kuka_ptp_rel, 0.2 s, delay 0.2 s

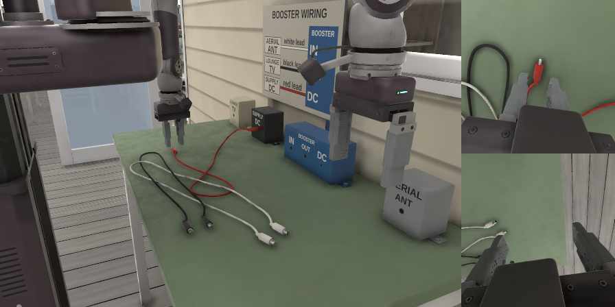R joints 32 40 16 111 0 14 -32, 356 -376 951, 0 0 -100, 0 -100 0, 94. L joints 28 22 93 66 14 -2 51, 251 291 799, 0 1 -100, 100 4 0, 30. Torso joints 823. Base. Camera 5 -737 1145, 36 86 -35, 92 -39 -2

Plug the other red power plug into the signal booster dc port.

R: PTP_REL {A1 -0.07, A2 -0.38, A3 -0.14, A4 0.19, A5 -0.09, A6 0.34, A7 0.16}
L: PTP_REL {A1 0.27, A2 2.71, A3 -2.22, A4 0.86, A5 -12.51, A6 -1.60, A7 12.25}
L: GRIP(12.6)
SET_torso({t1 -2.6})
